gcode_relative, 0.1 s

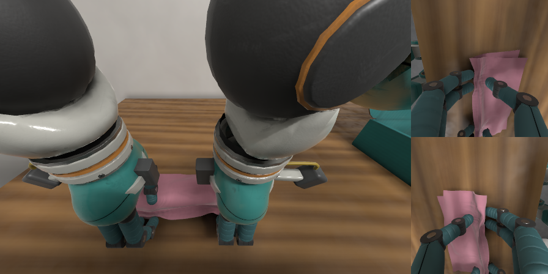R 316 -37 826, 19 0 -98, -98 1 -19, 18, tips 0 -18 145, 12 16 146, -12 17 146. L 313 94 827, 18 0 -98, 98 -1 18, 18, tips 0 18 145, 12 -17 146, -12 -17 146. Base. Head 0 35. Camera 196 0 1055, 82 0 -57, 0 -100 0

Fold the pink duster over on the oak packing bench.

T1 G91 G1 X-0.8 Y0.1 Z-0.3 A0.0 B0.8 C0.0 S33.8
T1 M100 (index) 0.0 -1.2 -0.4
T2 G91 G1 X-1.4 Y-0.2 Z-0.1 A0.0 B0.4 C-0.2 S33.9
T2 M100 (thumb) 0.0 -2.1 -0.1
T2 M100 (index) 0.0 2.0 0.1
